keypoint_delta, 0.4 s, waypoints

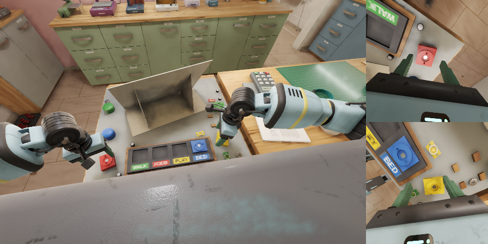R 153 516 305, -15 99 2, 15 0 99, 78. L -316 513 199, 1 100 1, -90 1 -44, 69. Base. Head -9 54. Camera 597, 0 81 59, 100 0 0

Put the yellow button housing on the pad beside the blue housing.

R514507512522502499542502495 L500500500 B500500500
